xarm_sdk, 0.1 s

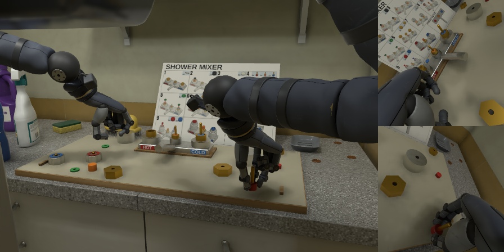R 358 -239 50, -1 0 -100, 80 -61 0, 14, tips 15 31 124, 24 59 126, 6 60 125, -10 40 60, -21 40 54. L 458 129 90, 1 0 -100, -81 59 0, 18, tips 16 -23 106, 17 -68 107, 6 -43 74, -10 -41 65, -21 -39 59. Camera -262 -254 335, 94 23 -26, 23 -97 -1
right.set_servo_cartesian([357.9, -238.6, 49.6, -179.8, 0.3, 52.7])
right.set_gripper_position(120)
right.move_thumb(14.7, 30.9, 124.4)
right.move_index(24.4, 58.9, 125.9)
right.move_middle(6.4, 60.1, 125.4)
right.move_ring(-9.6, 39.6, 60.0)
right.move_little(-20.9, 39.8, 54.4)
left.set_servo_cartesian([458.2, 128.9, 90.4, -179.8, 0.3, -125.9])
left.set_gripper_position(160)
left.move_thumb(16.4, -22.8, 105.9)
left.move_index(17.2, -68.3, 106.7)
left.move_middle(6.0, -43.5, 73.5)
left.move_ring(-9.7, -40.7, 65.2)
left.move_little(-21.2, -38.8, 59.0)

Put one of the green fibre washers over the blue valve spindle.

right.set_servo_cartesian([372.4, -221.5, 75.6, -179.9, 0.2, 59.3])
right.set_gripper_position(0)
right.move_thumb(15.8, 40.7, 122.0)
right.move_index(23.1, 53.5, 124.2)
right.move_middle(5.9, 54.9, 123.3)
right.move_ring(-9.7, 39.7, 58.8)
right.move_little(-20.7, 39.7, 53.1)
left.set_servo_cartesian([433.9, 165.4, 81.3, -179.8, 0.2, -126.7])
left.set_gripper_position(168)
left.move_thumb(16.4, -22.6, 105.9)
left.move_index(16.6, -70.8, 107.8)
left.move_middle(6.0, -43.6, 73.6)
left.move_ring(-9.8, -40.6, 66.1)
left.move_little(-21.0, -38.8, 59.9)
